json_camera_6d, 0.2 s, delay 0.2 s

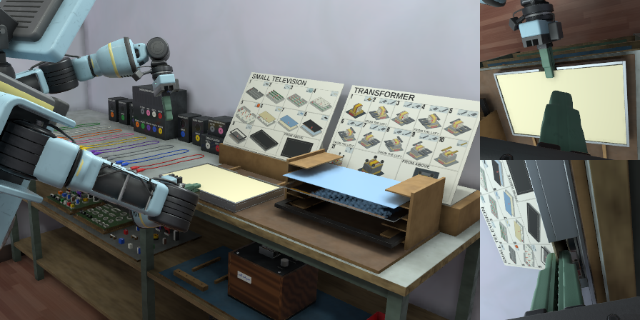R -137 86 1565, 70 -17 69, -3 96 27, 1. L -222 -135 1562, 15 99 -1, -35 6 93, 0. Base. Camera 1353, 3 -96 -28
{"right": {"position": [-0.137, 0.086, 1.565], "rotation": [0.715, 0.215, -0.665, -0.034, 0.961, 0.275], "gripper": 0.001}, "left": {"position": [-0.222, -0.135, 1.562], "rotation": [-0.923, 0.141, -0.358, -0.353, 0.063, 0.934], "gripper": 0.000}, "base": [0.000, 0.000, 0.000]}

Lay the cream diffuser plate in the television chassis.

{"right": {"position": [-0.137, 0.088, 1.565], "rotation": [0.716, 0.210, -0.666, -0.024, 0.961, 0.276], "gripper": 0.008}, "left": {"position": [-0.222, -0.135, 1.562], "rotation": [-0.923, 0.141, -0.358, -0.353, 0.063, 0.934], "gripper": 0.000}, "base": [0.000, 0.000, 0.000]}
